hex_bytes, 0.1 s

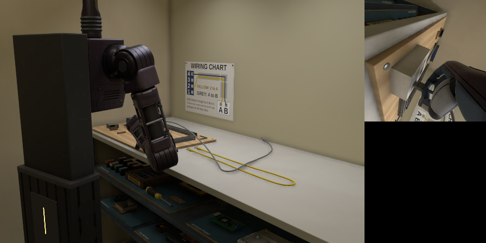R -111 374 1531, 73 42 54, -60 1 80, 0, tips 14 37 88, 15 51 93, 6 38 53, -8 35 47, -18 35 43. Base. Camera 1287, 0 20 98, 100 0 0

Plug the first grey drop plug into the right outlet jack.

800800800800800800FFF7F47C085A7F38268408007F381B80D7F380D7FD7FF80E800800800
